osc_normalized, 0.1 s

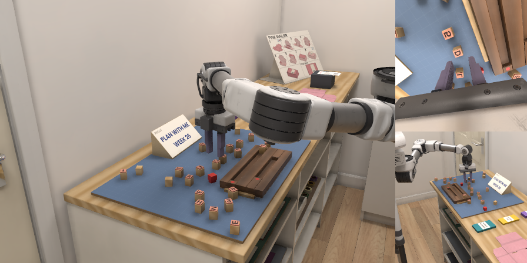R 685 28 74, 0 -1 -100, -97 25 0, 31. Base. Camera 286 883 498, 44 -82 -36, -89 -46 -2

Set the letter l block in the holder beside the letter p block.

[0.042, 0.072, -0.020, -0.001, -0.002, -0.037, 0.44, 0.000, 0.000, 0.000]
